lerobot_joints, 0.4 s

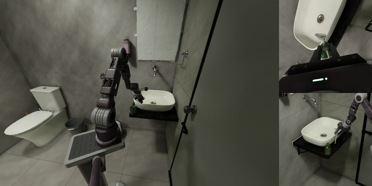R joints -57 38 -5 128 -5 -21 53, 430 343 202, 36 46 -81, 20 -89 -41, 33. Camera 143 -375 683, 32 83 -46, 93 -36 0
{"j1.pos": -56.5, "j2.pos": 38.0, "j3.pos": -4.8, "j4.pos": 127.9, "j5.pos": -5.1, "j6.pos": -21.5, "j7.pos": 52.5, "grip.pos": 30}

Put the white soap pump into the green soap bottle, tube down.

{"j1.pos": -65.1, "j2.pos": 36.6, "j3.pos": -1.5, "j4.pos": 124.4, "j5.pos": 32.4, "j6.pos": -27.3, "j7.pos": 10.6, "grip.pos": 24}
